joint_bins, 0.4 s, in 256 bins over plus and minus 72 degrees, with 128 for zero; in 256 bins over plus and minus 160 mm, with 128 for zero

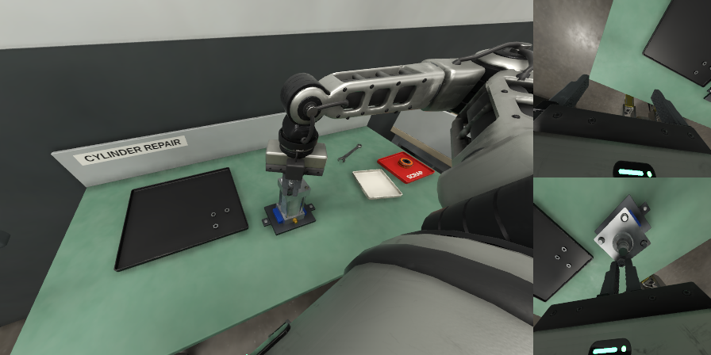R joints 106 69 -104 135 -85 87 -74, 309 -241 159, 0 0 -100, -65 -76 0, 12. L joints -31 133 36 111 123 -75 42, 395 257 253, 0 0 -100, 0 -100 0, 110. Torso joints 449. Base. Head -33 45. Camera 108 -45 475, 59 -39 -71, -54 -84 0

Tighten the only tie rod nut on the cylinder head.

126 127 129 127 127 128 213 0 128 128 128 128 127 129 128 255 130 128 128 128 128 128
